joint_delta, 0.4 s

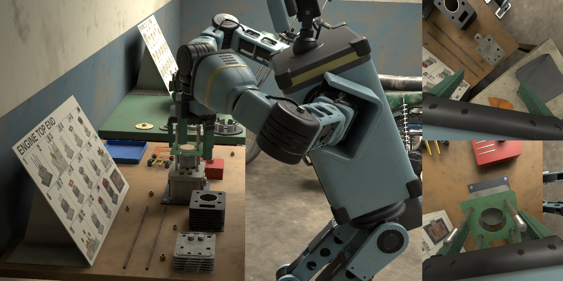R joints 139 27 -118 113 103 -68 -12, 442 -111 168, 0 -1 -100, -100 1 0, 99. L joints 136 70 -85 122 -72 106 -92, 388 332 316, 0 0 -100, -55 83 0, 110. Torso joints 410. Base. Camera 295 1592 760, 4 -95 -32, -100 -5 3

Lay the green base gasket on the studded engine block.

R441483462488434551522481 L493501496502495495499500 T504 B500500500
